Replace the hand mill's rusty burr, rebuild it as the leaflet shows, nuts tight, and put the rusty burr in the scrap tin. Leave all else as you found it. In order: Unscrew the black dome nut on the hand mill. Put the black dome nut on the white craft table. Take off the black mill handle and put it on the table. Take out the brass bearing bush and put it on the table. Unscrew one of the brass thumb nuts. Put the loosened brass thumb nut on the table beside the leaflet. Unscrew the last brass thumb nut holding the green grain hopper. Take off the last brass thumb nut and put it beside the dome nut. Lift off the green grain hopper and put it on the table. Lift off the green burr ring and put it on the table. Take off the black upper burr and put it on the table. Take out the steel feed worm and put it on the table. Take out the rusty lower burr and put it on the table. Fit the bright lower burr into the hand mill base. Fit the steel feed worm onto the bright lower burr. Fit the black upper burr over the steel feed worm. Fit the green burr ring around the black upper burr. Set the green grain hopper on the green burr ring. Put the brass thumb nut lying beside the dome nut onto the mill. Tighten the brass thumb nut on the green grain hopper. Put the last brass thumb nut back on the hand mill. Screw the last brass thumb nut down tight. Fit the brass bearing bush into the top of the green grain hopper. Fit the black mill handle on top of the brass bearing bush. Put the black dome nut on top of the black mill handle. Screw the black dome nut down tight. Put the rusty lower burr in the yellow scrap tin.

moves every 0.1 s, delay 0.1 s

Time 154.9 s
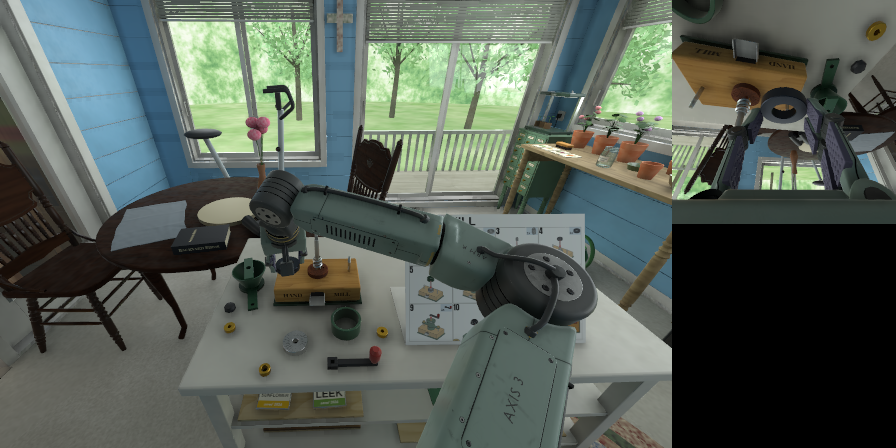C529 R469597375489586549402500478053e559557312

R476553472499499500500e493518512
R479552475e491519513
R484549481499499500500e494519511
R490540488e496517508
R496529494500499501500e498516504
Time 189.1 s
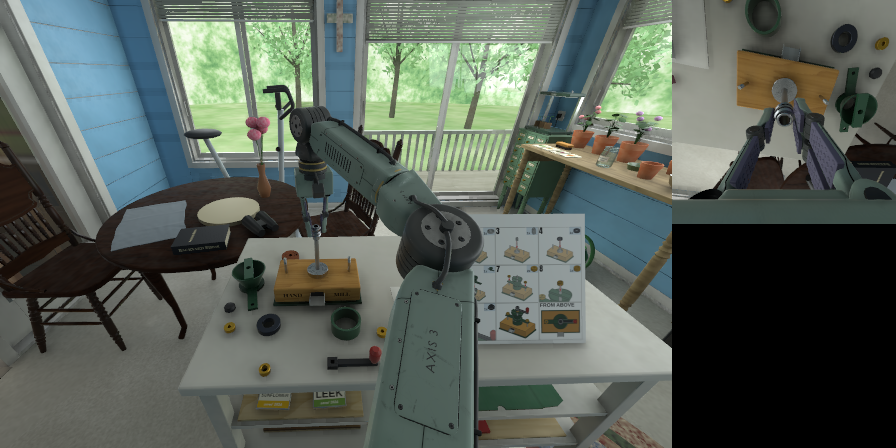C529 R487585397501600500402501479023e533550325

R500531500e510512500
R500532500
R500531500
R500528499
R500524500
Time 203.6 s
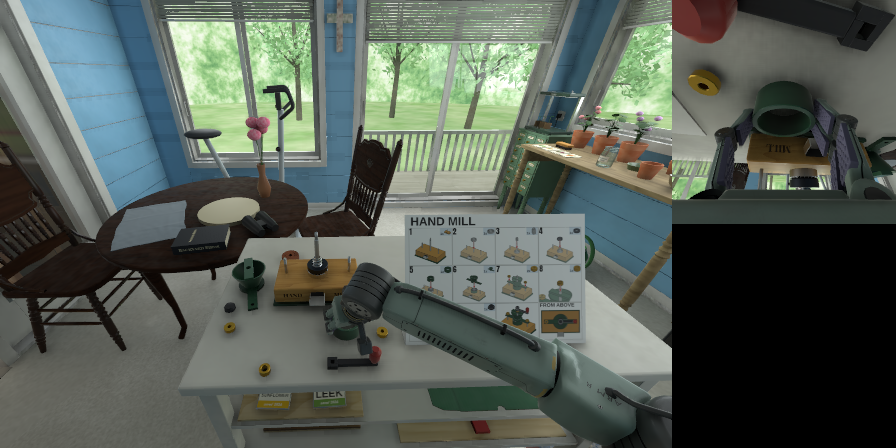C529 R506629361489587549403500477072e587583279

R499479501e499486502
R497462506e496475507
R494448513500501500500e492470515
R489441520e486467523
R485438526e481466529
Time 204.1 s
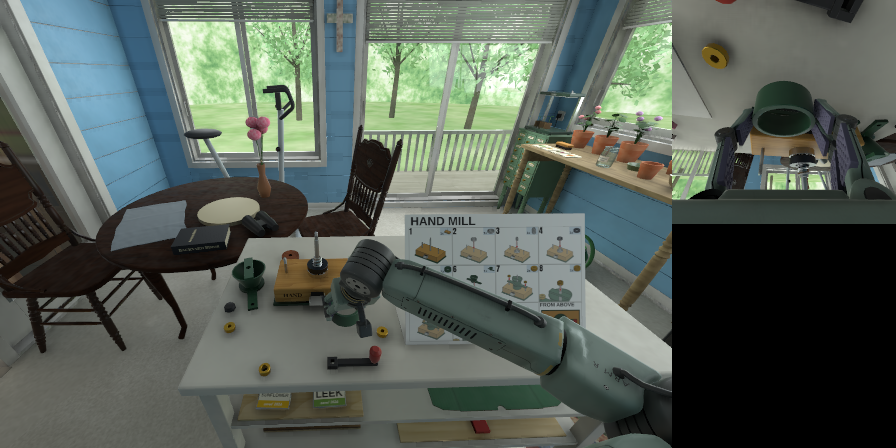C529 R505615363489587548403500477072e585575282

R483442529501501500500e478469530
R483446531e474469530
R481447535501501500500e471469530
R480450537e467471531
R478457539e465476530
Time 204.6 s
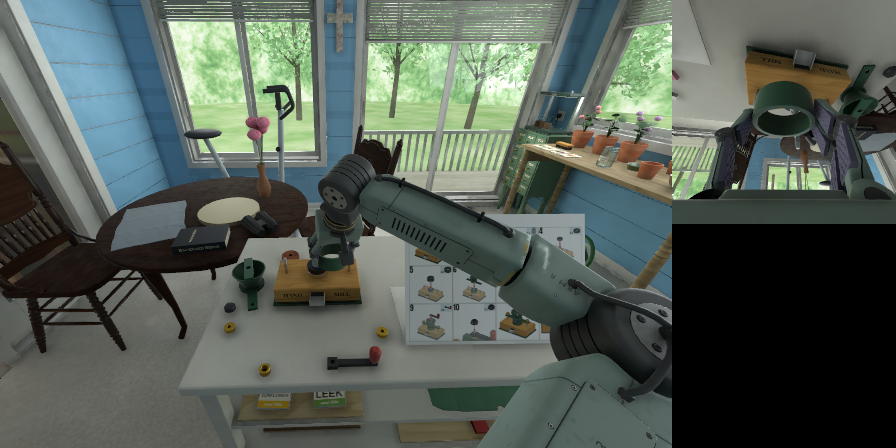C529 R497587378490587548402500479072e573558297

R479469538501501500500e466481527
R484487531
R490505520
R496514509
R499510503
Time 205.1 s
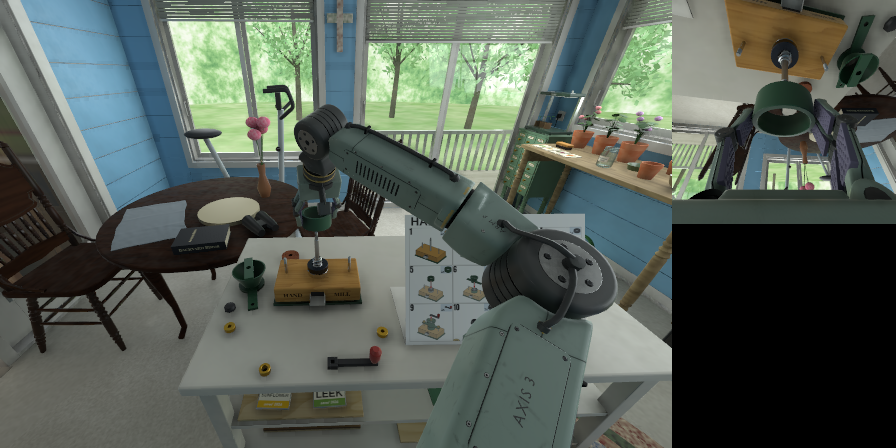C529 R487575395490587548402500479072e558551310

hold
hold
hold
hold
R501511499
R501523499
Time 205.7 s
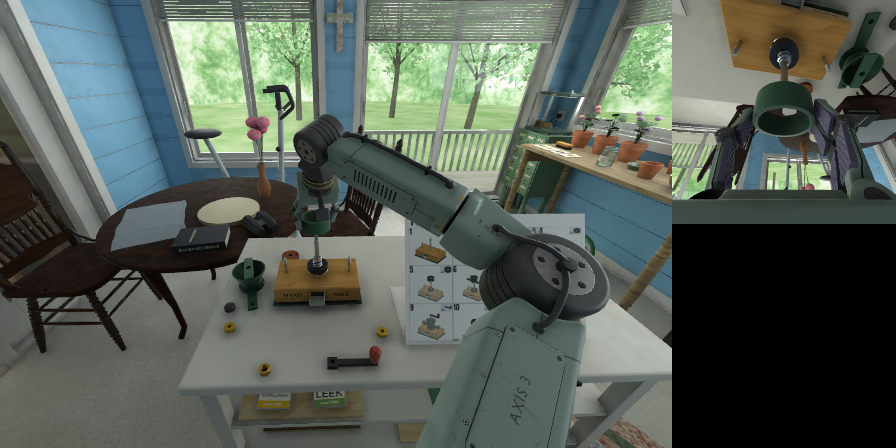C529 R487577396490587549402500479072e559552310

R501533499e508514499
R500534499e507513499
R500535499
R500535500
R500534500
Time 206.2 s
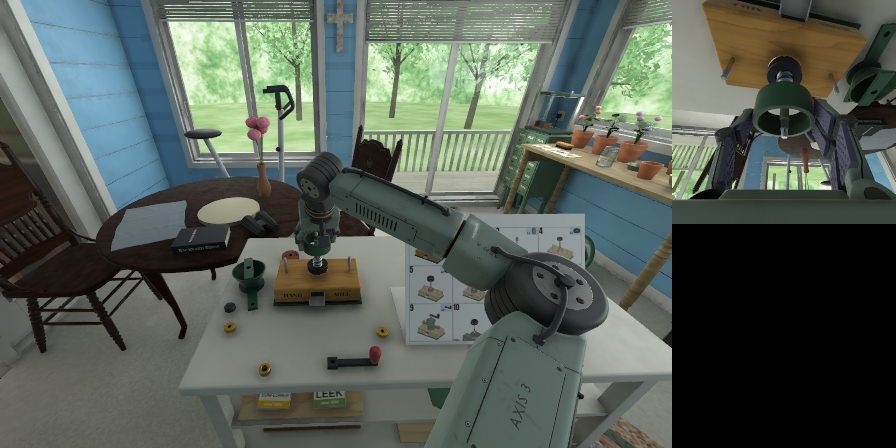C529 R487595395490587549402500479072e562559310

R500534499e505515500
R500531499e504514500
R500528499e503512500
R500522500
R500513500
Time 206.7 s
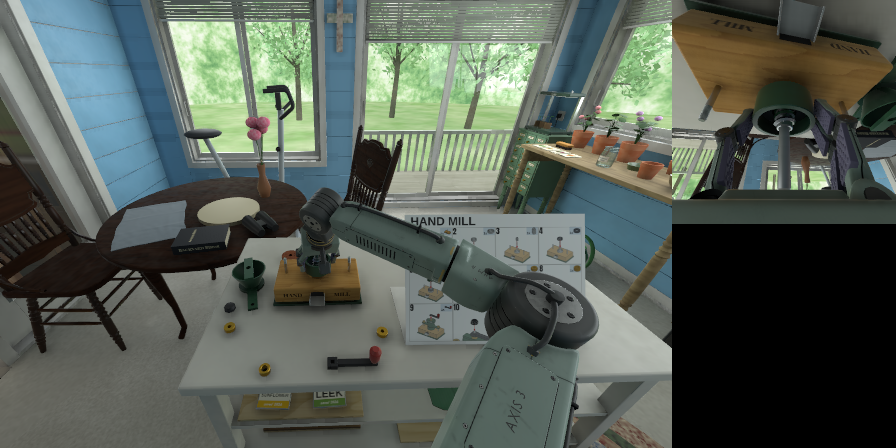C529 R487611395490587549402500480072e564568310

R500505499
hold
hold
R500500500
R500501500500500500518
hold
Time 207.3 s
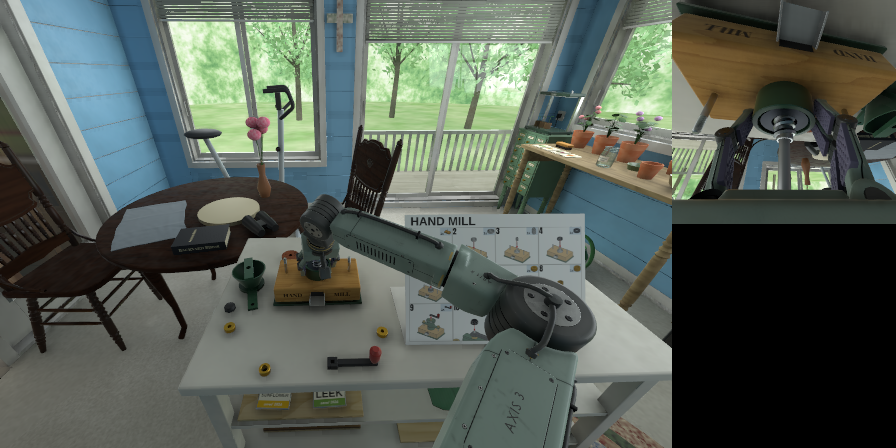C529 R487614395490587549402500479072e565570310

hold
hold
hold
hold
R500498500
R500486500
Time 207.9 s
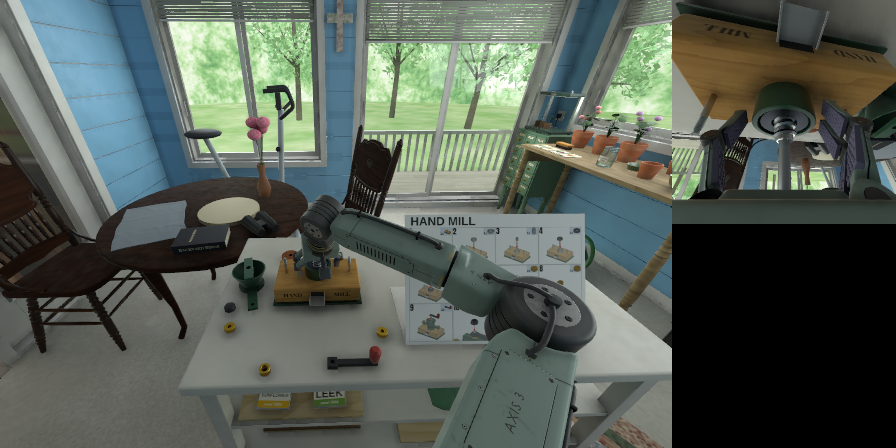C529 R487614395490587549402500479090e565570310

R500472500
R500466500e496481499
R500470500
R501482501
R500493500
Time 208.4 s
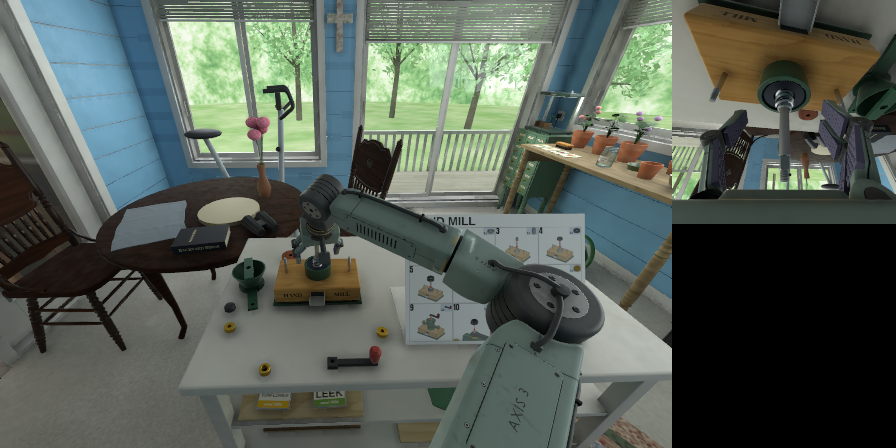C529 R487602395490587549402500479090e563564310

hold
R500500500
R500499502500500500460
R497494511498500499460
R493490523496499499460
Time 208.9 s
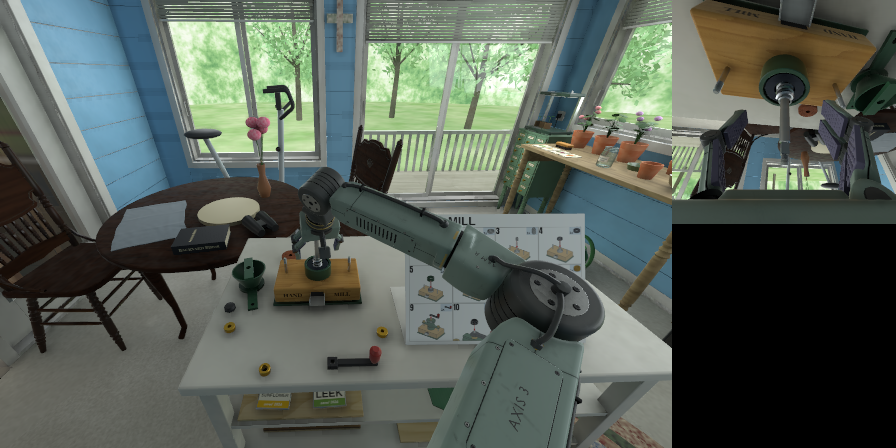C529 R487600396490587549402500479089e563563310

R487489538493499498460
R482492550491498498460e446493536
R477496552491498498467e435494538
R476498549492499498500e430497533
R475500539493499498500e431498525
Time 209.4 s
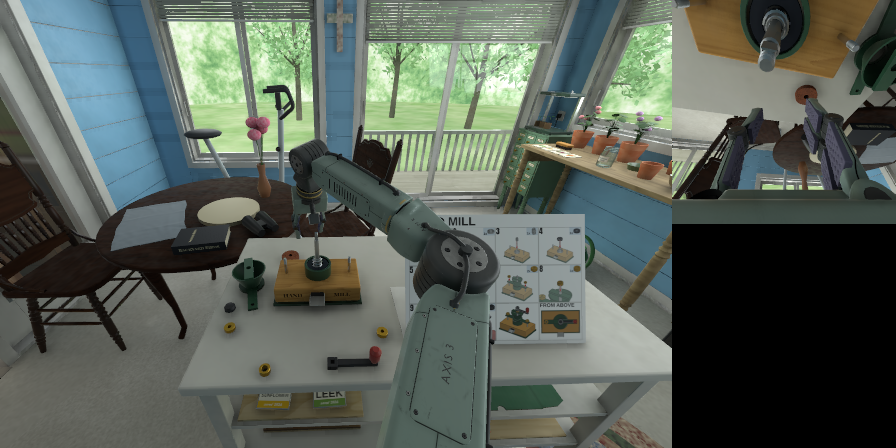C529 R479596417491593535403500477049e541560325

R472501528494499498500e433499519
R470503521495499498500
R467505514495499498500
R459508498494499497500
R451510480492499497500
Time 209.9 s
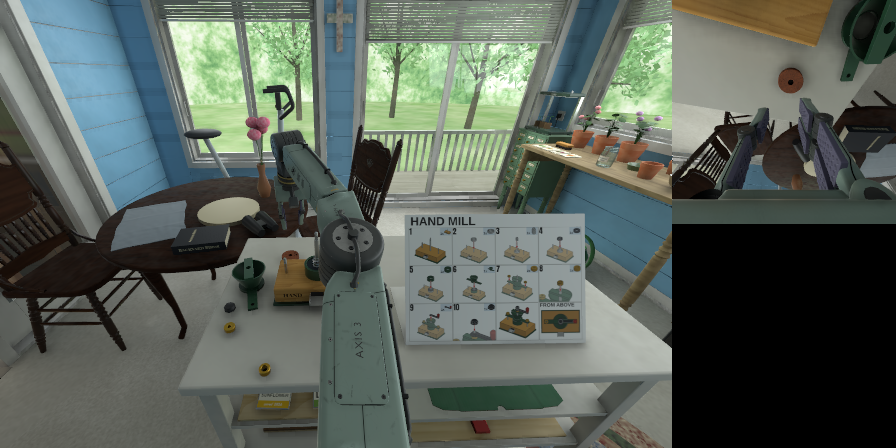C529 R464597429493597523403499475038e505560334

R452512465491498496500
R458513456490498497500
R465514450490498497500e512503502
R471515451490499497500
R479516462492499498500
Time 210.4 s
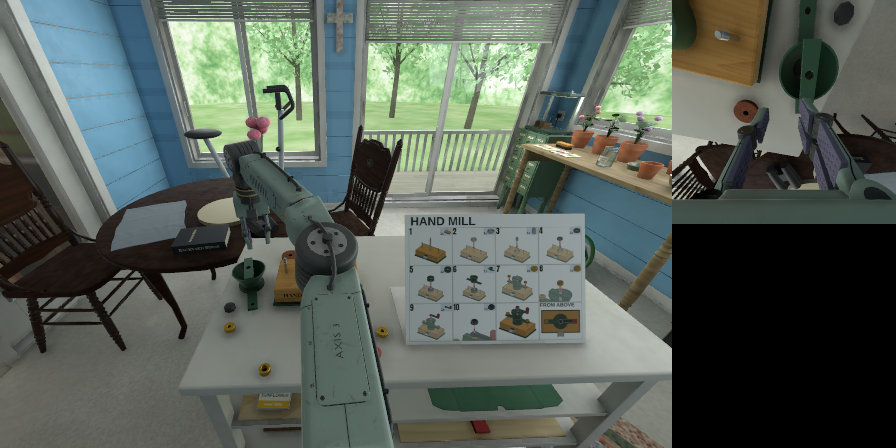C529 R442603409498600507404501472038e496563334

R486516475494499499500
R495510488
R498503495498500500500
hold
hold
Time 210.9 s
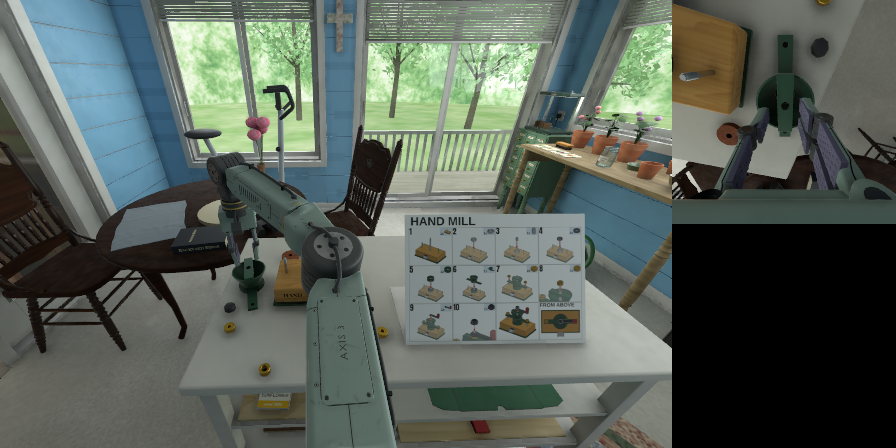C529 R437608400500600500404500471038e498565335

hold
R500509500
R499517499
R500520499
R500516500
R500513500
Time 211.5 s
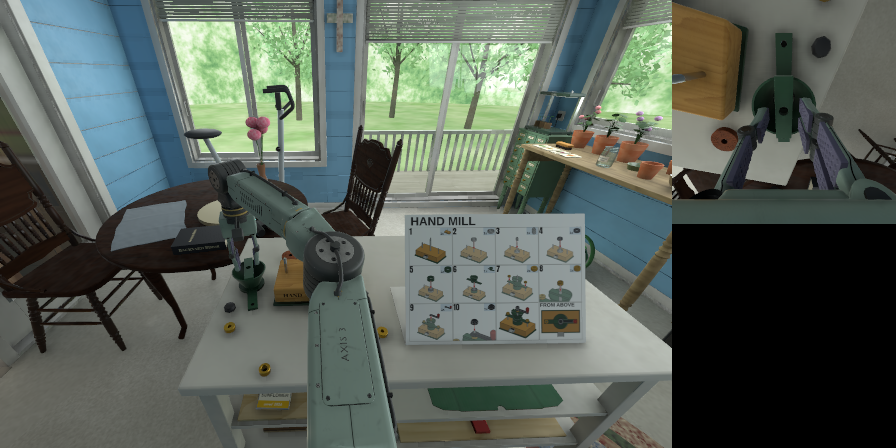C529 R437613399500600500404500471038e499568335

R500510500
R500505500
hold
hold
R500500500500500500462
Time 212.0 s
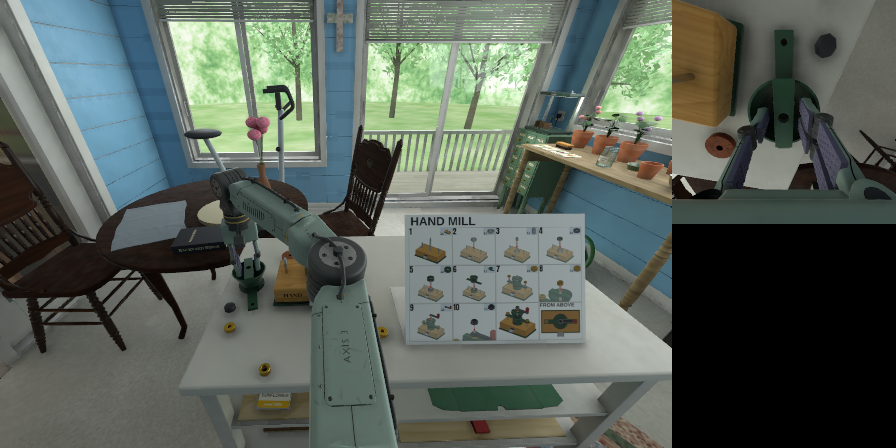C529 R437618399500600500404500471038e500570336

hold
hold
hold
hold
hold
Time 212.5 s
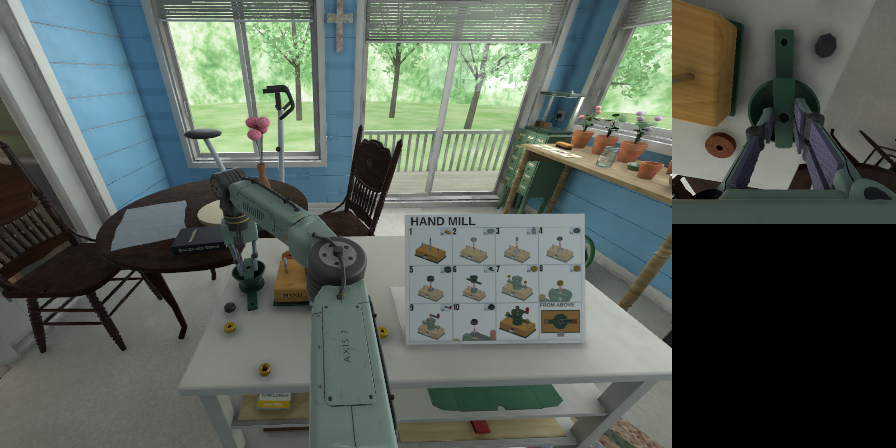C529 R437618399500600500404500471024e500570336

hold
hold
R500498500e500494499
R502487500
R505473500500499500500
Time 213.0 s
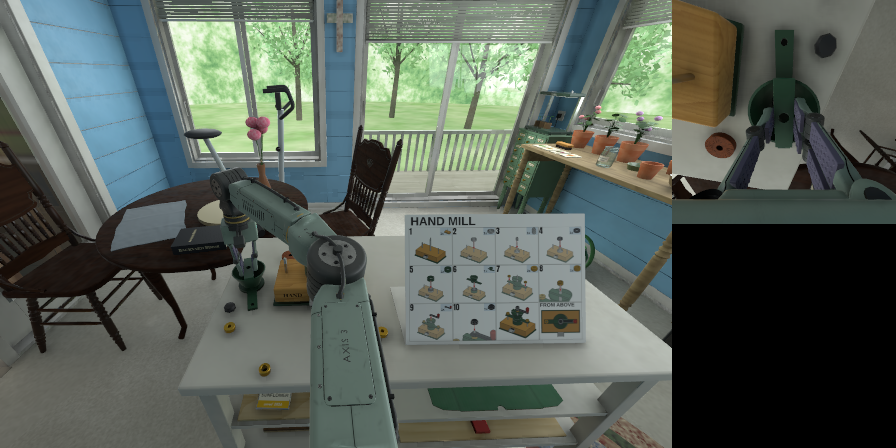C529 R437617399500600500404500471024e500570336

R513456499500496500500
R522446498500493500500
R530444498500489500500
R534446498500485500500e517473492
R537450498500480500500e517474492
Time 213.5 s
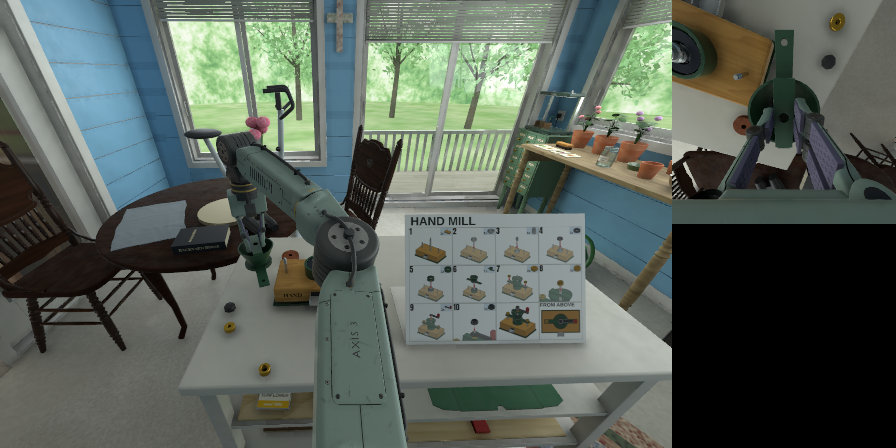C529 R447594399500600500409500459024e503560334

R539451498500476500500e517475490
R541453497500471500500e517478490
R543456497500467499500e516480489
R546458497500462499500e516480488
R548463497500459500500e518478487
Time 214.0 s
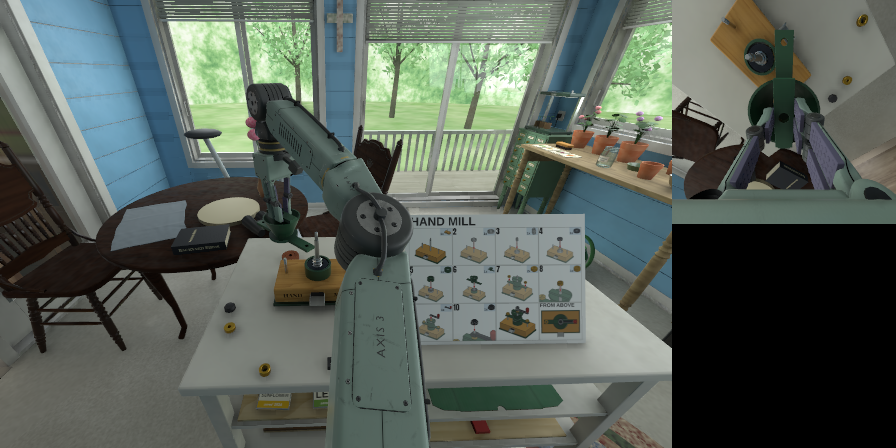C529 R468571398500600500440500420024e512548329

R544476497500461500500e522485488
R539491497500465499500e525493490
R525506498500471499500e523503495
R512513499500478500500e519507498
R503511500500488500500e510506500
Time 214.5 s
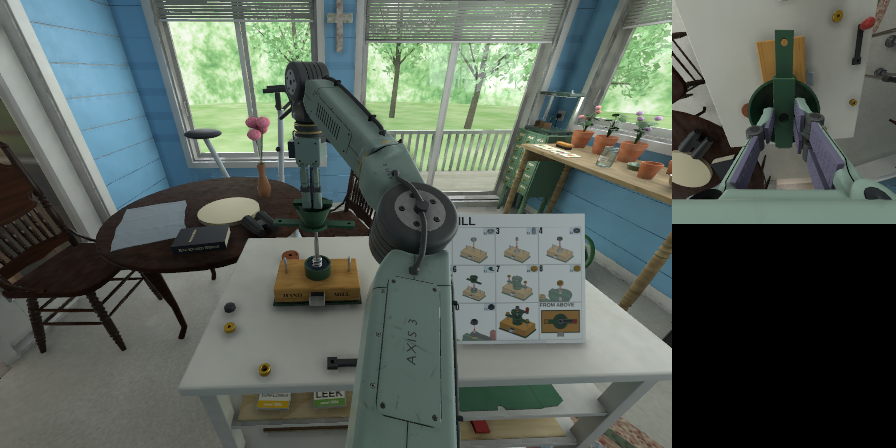C529 R486565396500600500496500400024e523543324

hold
hold
R499498499500500500500
hold
hold
hold
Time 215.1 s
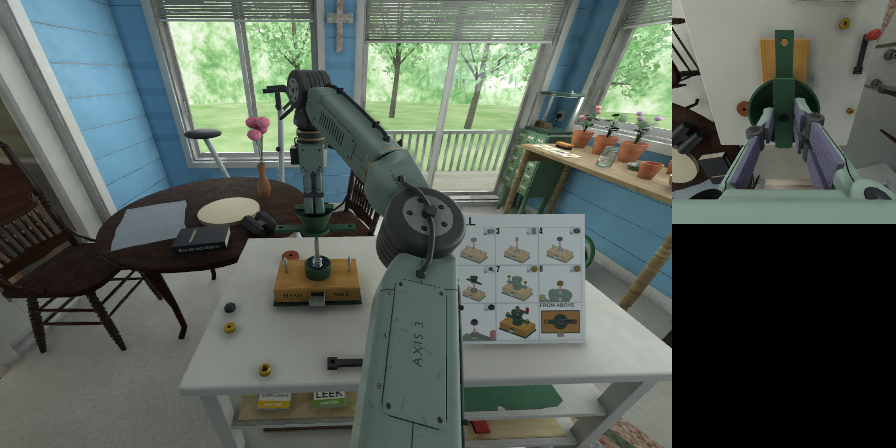C529 R487567396500600500503500400024e526544324

R501510500
R501522500
R501531500
R501532499e517517500
R500532499e515516500
R500531499e513515500
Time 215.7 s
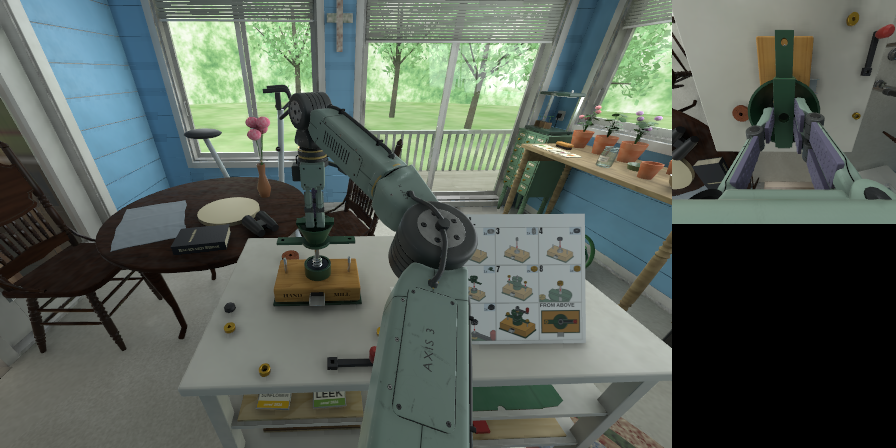C529 R487579396500600501503501400024e532550325

R500524500e509512500
R500517500500499501500e507508500
R500511500
R501509500500500500500
R500509500
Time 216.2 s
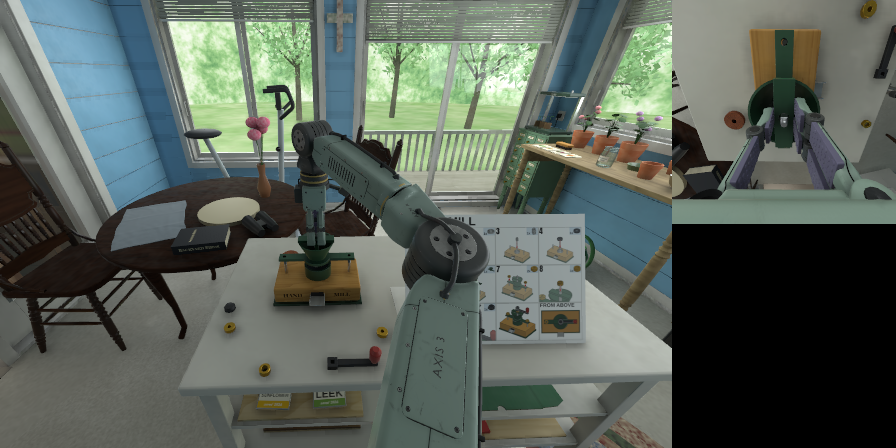C529 R487591396499600501504501400024e537556325

R500508499
R500505499
hold
hold
R500501500500500500514
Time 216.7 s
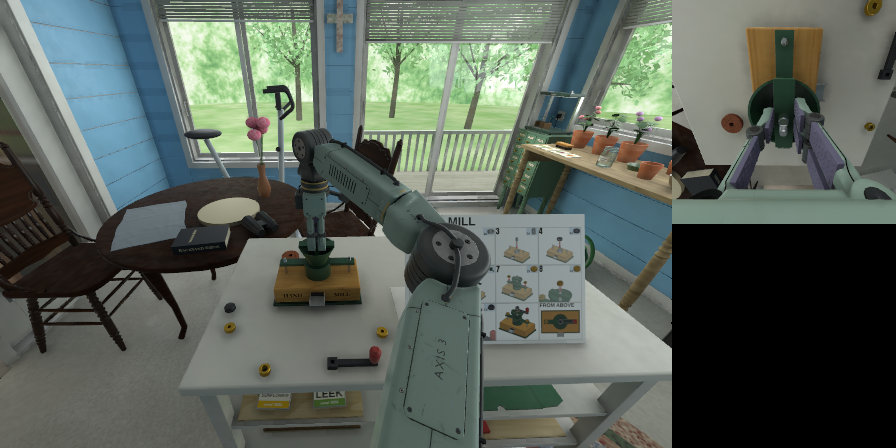C529 R487594396500600501503501400024e538558326

hold
hold
hold
hold
hold
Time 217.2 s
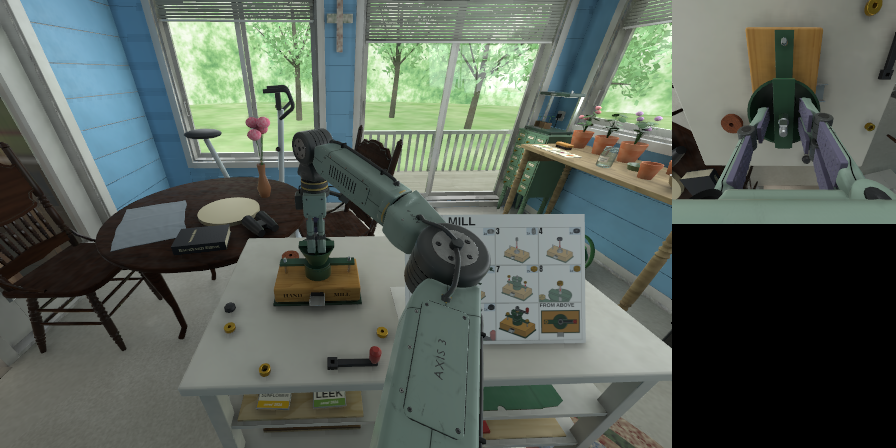C529 R487595396500600500503500400038e538558326

R500495500
R500485500
R498476499500495500500
R494473496500487500500
R485478489500478500500e492488499
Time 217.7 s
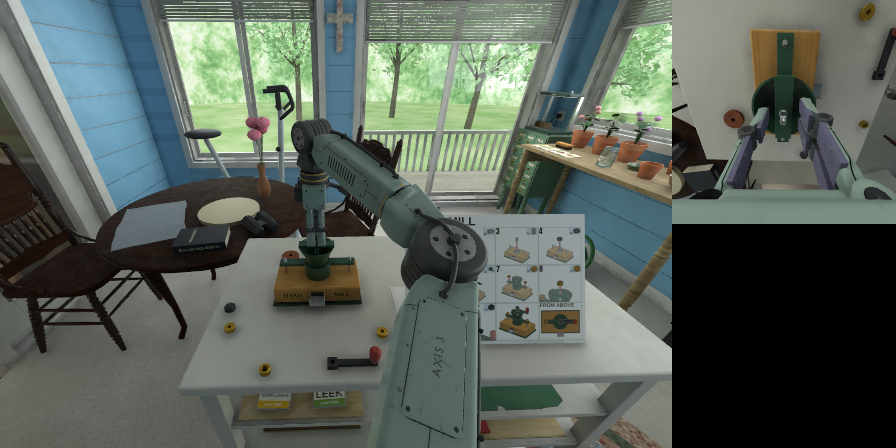C529 R487588396500600501508501400038e537556325

R472488481500472500500e494492499
R461501474500468500500e495500502
R457514470500468500500e496507505
R456524469499469500500
R457528470499472500500e494508505
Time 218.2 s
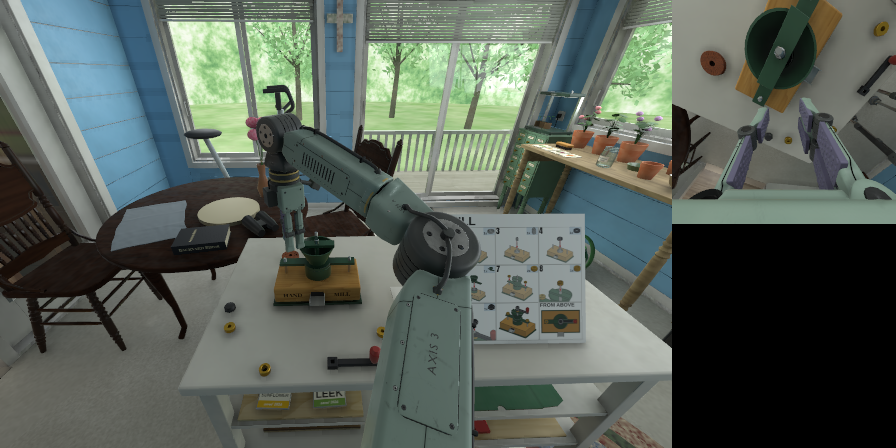C529 R472586386500600501552501414038e534554326

R457531471500475500500e492503504
R460532471500478500500e490506506
R460536471499481500500e487514509
R461537473499485500500e484517510
R464538475500489500500e484517509
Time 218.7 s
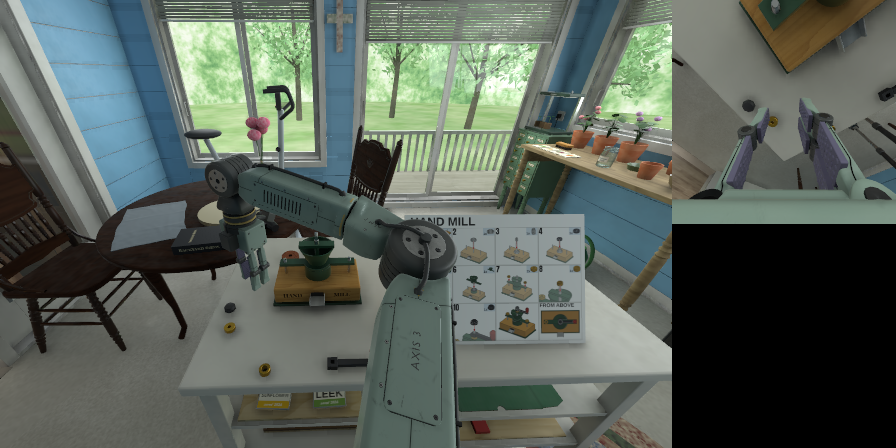C529 R449604370500600500584500446038e529559329

R466540476500492501500e484519509
R473537481499495501500e487517507
R482532487
R491520494500499501500
R497509498
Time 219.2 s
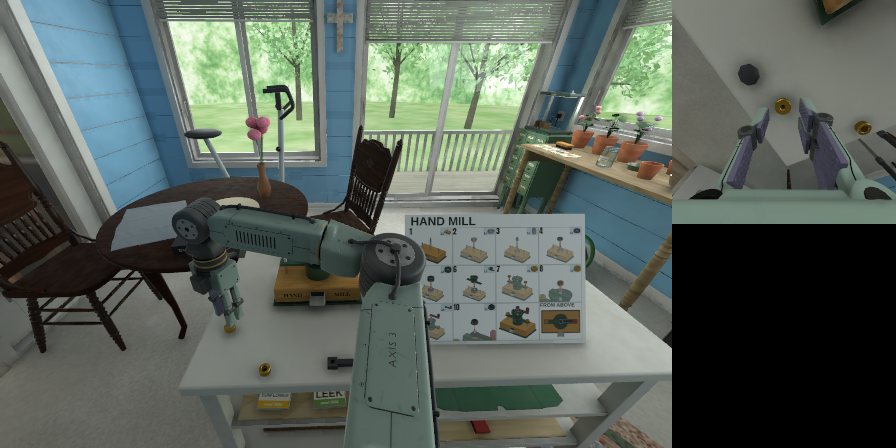C529 R435622360500600499589499455038e521567333

hold
R500500500500500500500
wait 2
R500507500
R500514501
R500516501
R500513500
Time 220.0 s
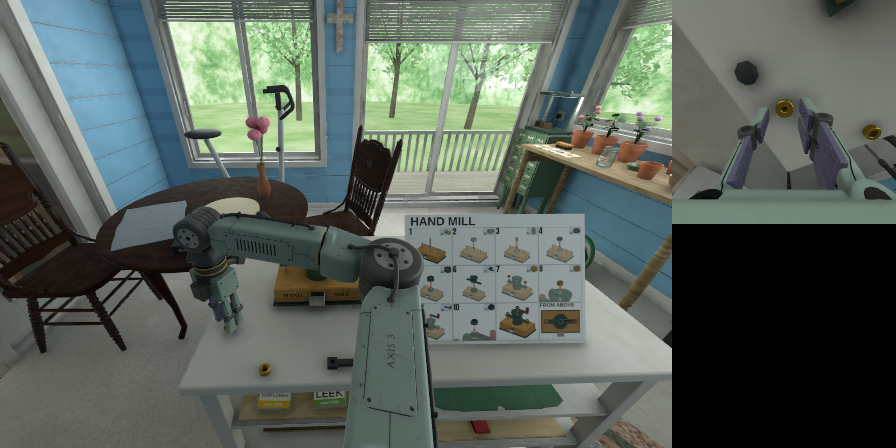C529 R435626360500600500590500456038e521570334

R500511500
R500509500
R500505500
R500502500
hold
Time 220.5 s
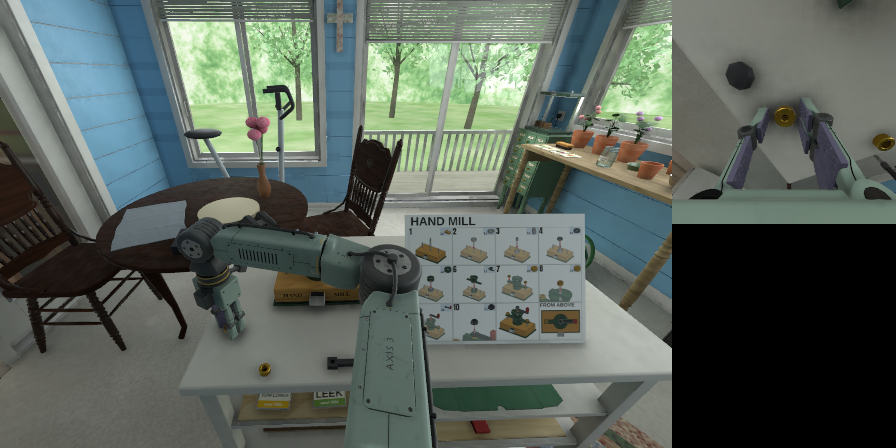C529 R435631360500600500590500456038e521573334

hold
R500500500500500500462
hold
hold
hold
hold
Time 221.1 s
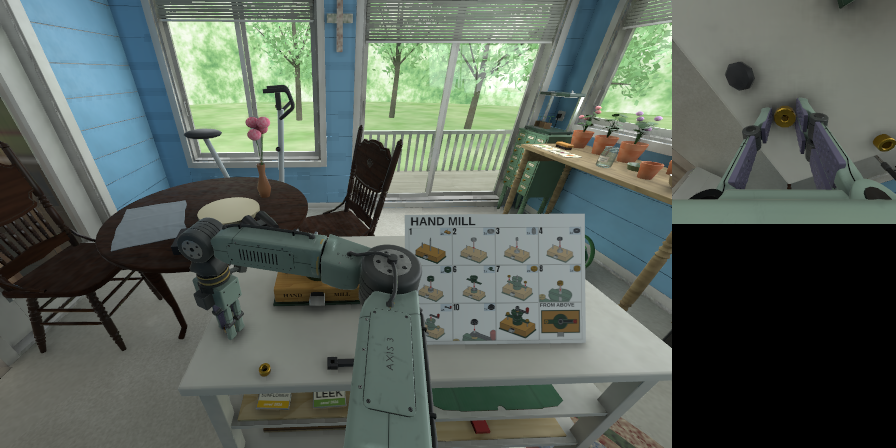C529 R435631360500600500590500456026e521573334

hold
hold
hold
hold
hold
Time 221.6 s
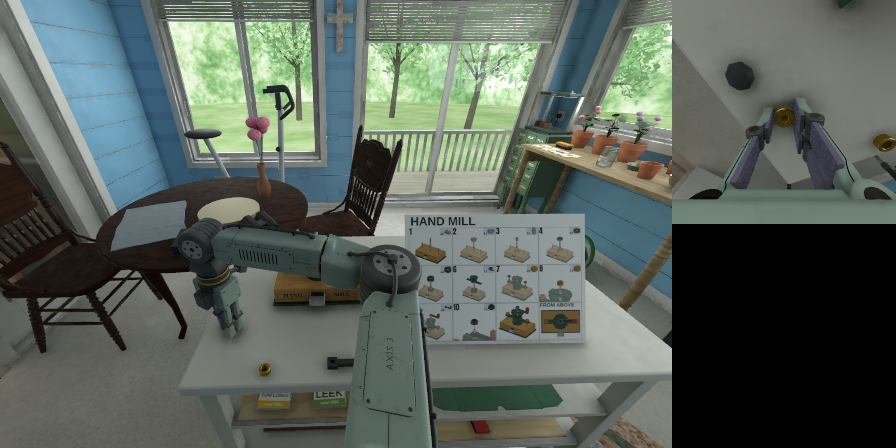C529 R435631360500600500590500456024e522573334

R501494501
R501485501500498500500e499490499
R505474506500493500500e501486498
R512465514500487500500e503483497
R520459523500482500500e506483496
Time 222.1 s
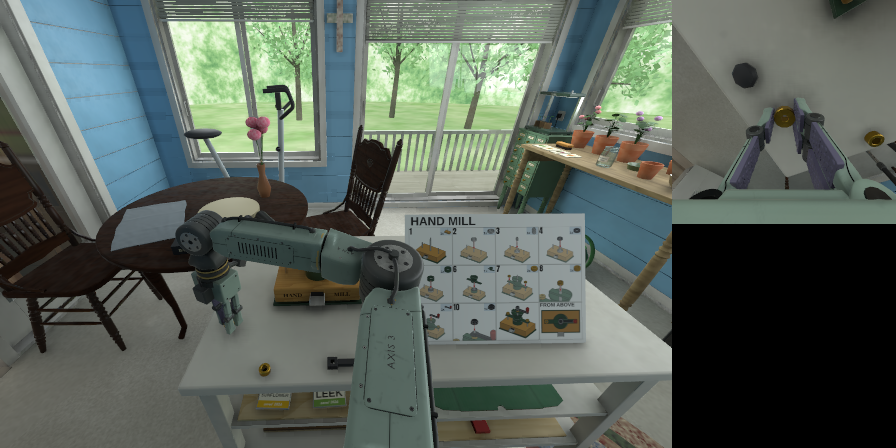C529 R435626361500600500591500459024e522570334

R524457529500480500500e507483495
R526459531500479500500e504485496
R527460532500478499500e501484496
R529462534500478499500
R530461536501478500500
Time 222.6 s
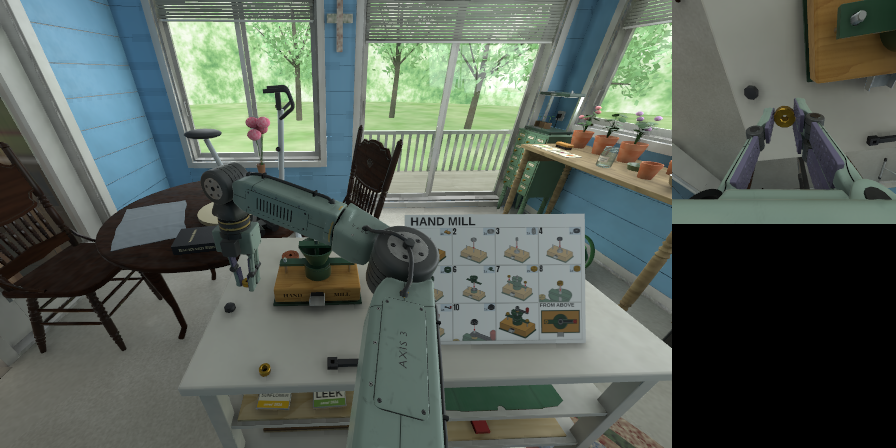C529 R447605375500600499600500493023e524562331

R530466536501479500500
R530470536501479500500
R525481530500483499500e491490498
R518493522501487499500
R510500513501492499500
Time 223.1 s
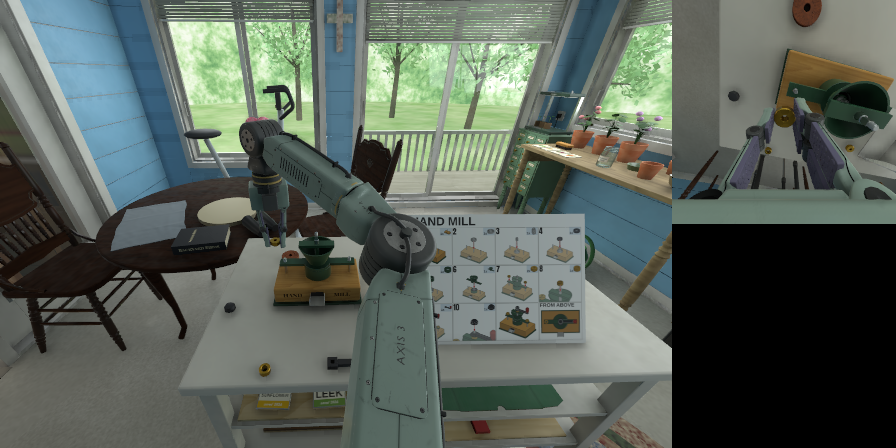C529 R461589391499600499596501527023e521556331

R504503505
hold
hold
R500500500
hold
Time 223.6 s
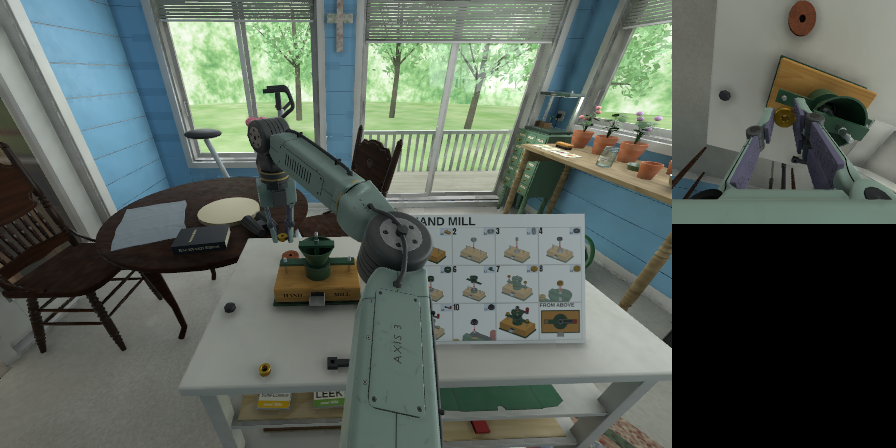C529 R465589396500600500593500535023e521556331

hold
R499508500500499500500
R499517500501499500500
R500524500
R501524500
R500523500e507510501
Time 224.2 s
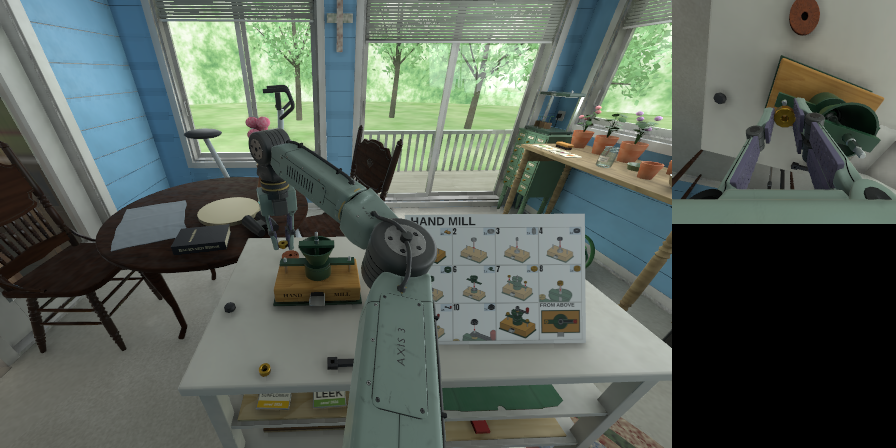C529 R465596396500600501593500536023e523559331

R499521500e506509500
R500517500e505507500
R501512500
hold
R500502500
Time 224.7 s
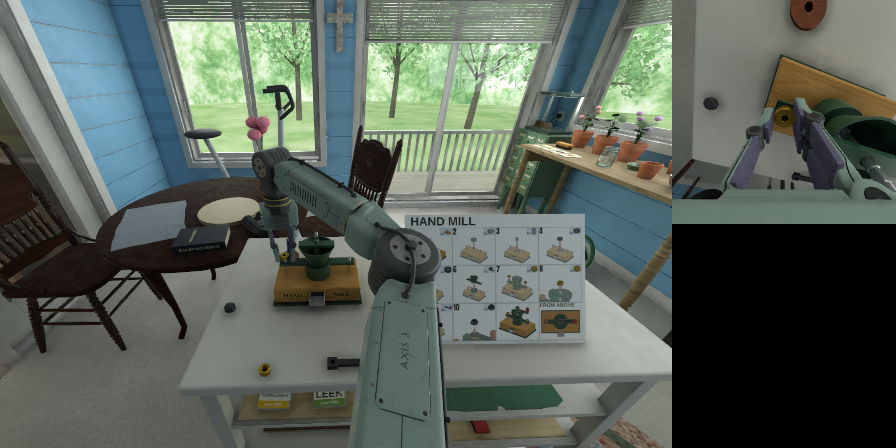C529 R465605396500600500593500536024e525564332

hold
hold
R500501500500524500500
R500501501500548500500e500497499
R500501501500561500500
R500501501500561500500e499495499
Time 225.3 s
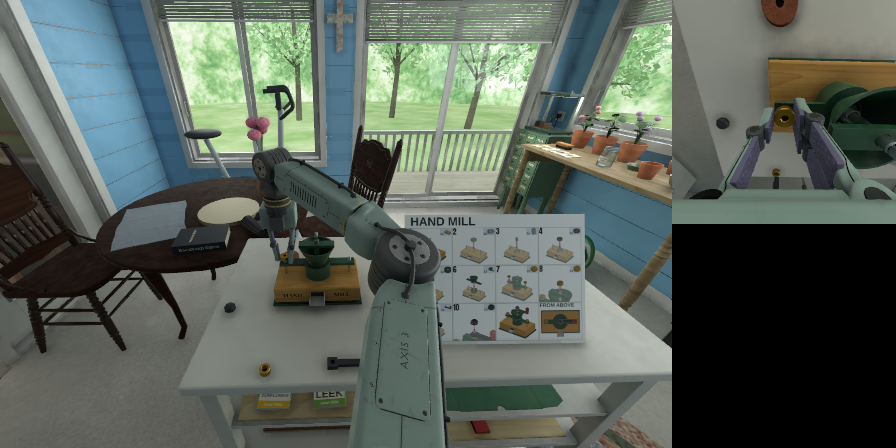C529 R465605396500600500600500495023e525564332

R500501501500562500500
R501501501500562500500e500496499
R501501501500563501500
R501501500500561501500e502496499
R500501500500561500500
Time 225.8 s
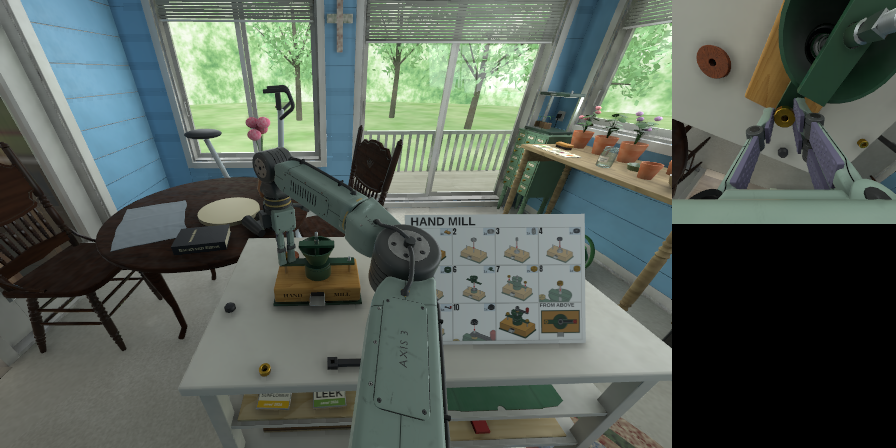C529 R465605396500600500542500409023e525562331

R500501500500563500500e501495498
R500501500500561500500
R500501500500562500500e500493498
R500501500500561500500
R500501500500563500500e500493498
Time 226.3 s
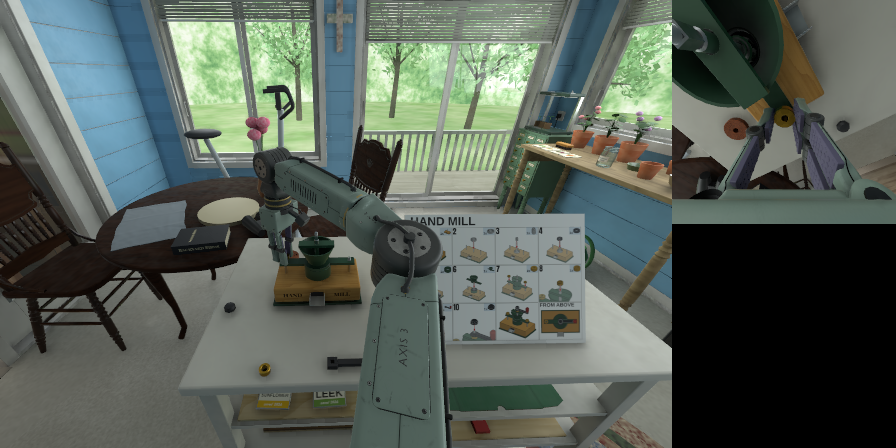C529 R465605396500600500439500421023e525560331

R500501500500563500500
R500501500500563500500e500493498
R500501500500561500500
R500501500500561500500e499492498
R500501500500562500500
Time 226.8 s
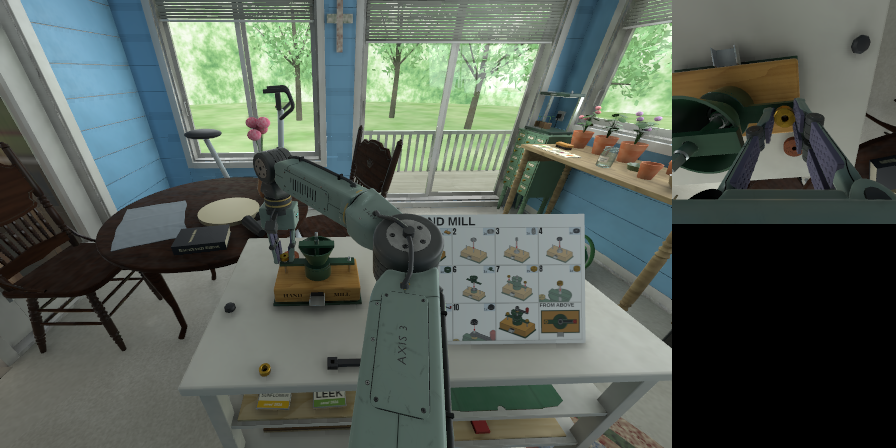C529 R465605396500600500402500518023e525557330

R500501500500562500500e499491497
R500501500500562500500
R500501500500561500500e499491497
R500501501500562500500
R500501501500558500500
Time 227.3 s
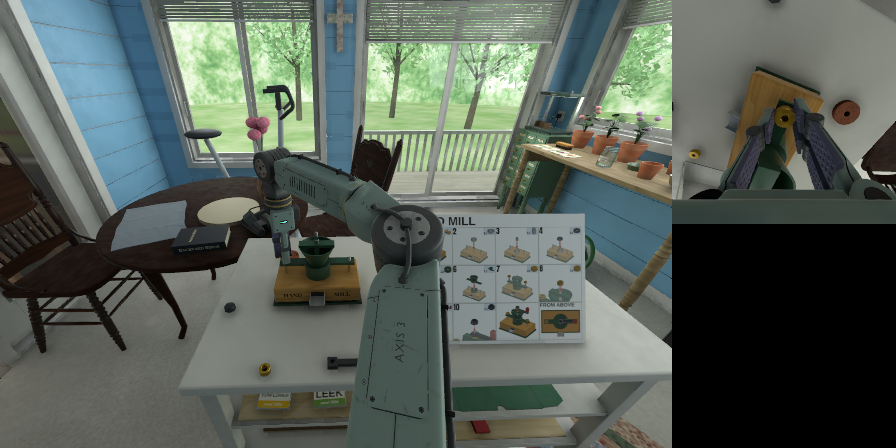C529 R465605396500600500471500596023e525552328

R500501501500538500500e498494498
hold
hold
R500501501500500500500
hold
R500501501500500500510
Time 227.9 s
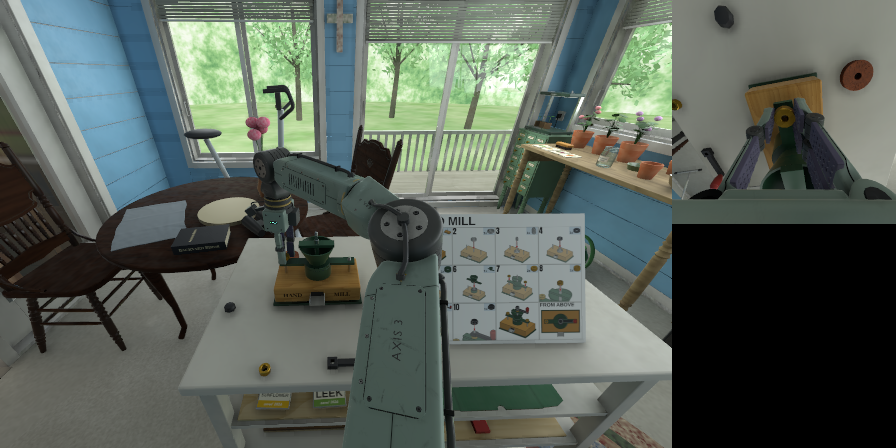C529 R465605396500600500515500599023e524550328

hold
hold
hold
R500499499500496500500
R500499500500475500500
